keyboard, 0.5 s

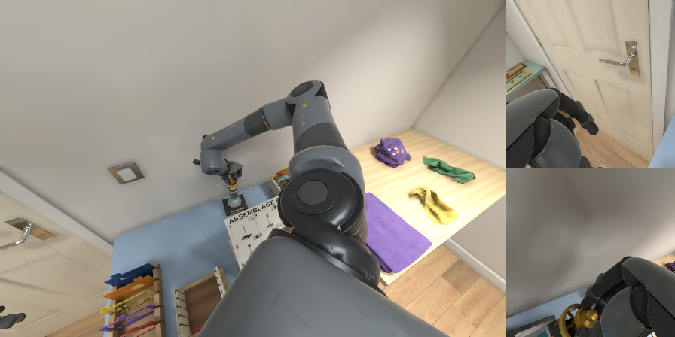R -98 581 517, 0 100 0, 52 0 85, 19, tips 16 28 123, 25 65 125, 6 62 124, -13 40 60. L -527 472 31, 6 96 28, 100 -4 -7, 26, tips 17 -17 123, 26 -75 125, 6 -43 75, -13 -40 66. Base. Head -55 45. Camera 803, 0 70 71, 100 0 0

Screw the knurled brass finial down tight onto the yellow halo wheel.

R> a1 s2 e17 x15 thumb 0 1 0 ring 0 1 -2
